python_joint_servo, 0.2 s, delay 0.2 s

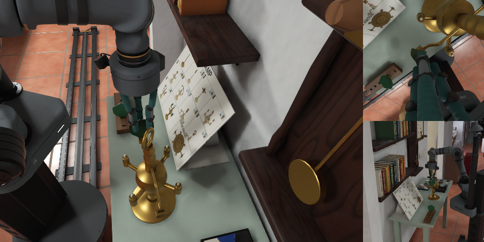R joints 37 -75 10 89 -29 97 -23, 438 104 251, 0 1 -100, 52 -85 -1, 24. Torso joints 656. Base. Camera 617 -273 726, -13 65 -75, 97 25 5
arm.servo_j([0.654, -1.316, 0.183, 1.551, -0.506, 1.689, -0.400])
arm.gripper.move(0.024)
torso.move(0.656)
base.move(0.000, 0.000, 0.000)

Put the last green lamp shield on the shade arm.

arm.servo_j([0.559, -1.289, 0.121, 1.463, -0.598, 1.888, -0.418])
